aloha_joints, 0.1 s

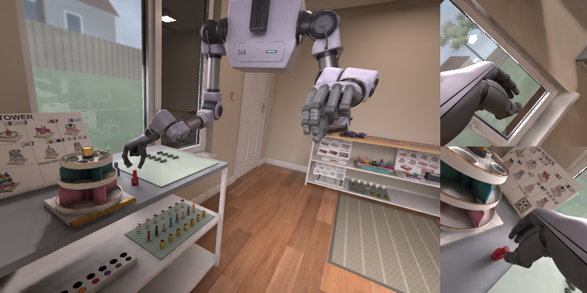R joints -12 1 93 -40 -68 78, 363 -380 91, 2 -6 -100, 39 -92 7, 28, tips 15 25 125, 22 69 126, 5 68 125, -11 40 66, -27 38 60. L joints -8 17 128 30 -48 -20, 504 258 335, 56 -10 -82, -73 42 -54, 15, tips 15 -32 124, 22 -62 125, 5 -62 125, -11 -40 66, -27 -38 60. Torso joints 667. Base. Camera 935 255 390, -88 -40 -24, -43 90 8
[-0.135, 0.297, 2.232, 0.527, -0.844, -0.355, 0.16, 0.015, -0.032, 0.124, 0.022, -0.062, 0.125, 0.005, -0.062, 0.125, -0.011, -0.040, 0.066, -0.027, -0.038, 0.060, -0.212, 0.018, 1.623, -0.690, -1.194, 1.368, 0.29, 0.015, 0.025, 0.125, 0.022, 0.069, 0.126, 0.005, 0.068, 0.125, -0.011, 0.040, 0.066, -0.027, 0.038, 0.060, 0.667, 0.000, 0.000, 0.000]

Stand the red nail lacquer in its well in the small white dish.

[-0.135, 0.297, 2.232, 0.527, -0.844, -0.355, 0.16, 0.015, -0.032, 0.123, 0.021, -0.062, 0.125, 0.005, -0.062, 0.125, -0.012, -0.040, 0.066, -0.027, -0.038, 0.060, -0.206, 0.016, 1.562, -0.707, -1.151, 1.407, 0.29, 0.015, 0.025, 0.125, 0.022, 0.069, 0.126, 0.005, 0.069, 0.125, -0.011, 0.041, 0.066, -0.027, 0.038, 0.060, 0.667, 0.000, 0.000, 0.000]
